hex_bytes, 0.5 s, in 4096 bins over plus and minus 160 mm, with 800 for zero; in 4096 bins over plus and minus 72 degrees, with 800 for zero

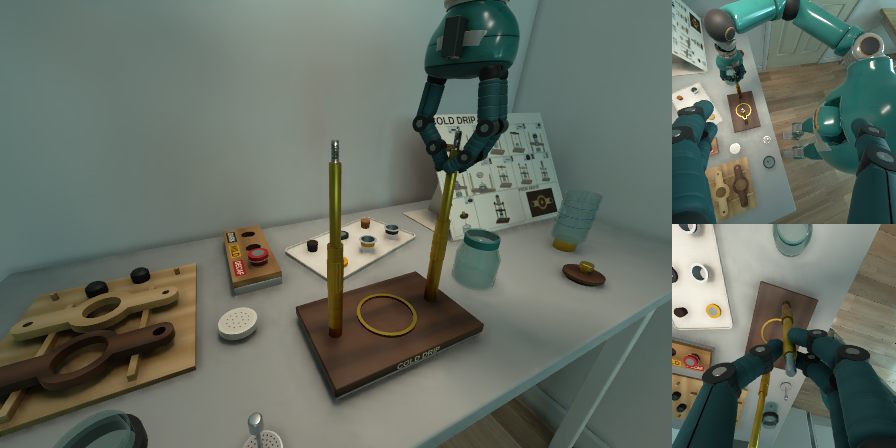R 136 62 332, -1 100 0, 71 0 -71, 0, tips 0 -8 146, 12 11 147, -12 7 146. L -125 -328 164, 69 72 -6, 9 -17 -98, 126, tips 0 75 145, 12 -74 147, -12 -74 147. Base. Head -9 24. Camera 1053, 0 41 91, 100 0 0

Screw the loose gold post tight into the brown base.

829814807809805E2EFFF8008008008008008008007E77FD800800800800800800000800800800800800800800800800800800800800800
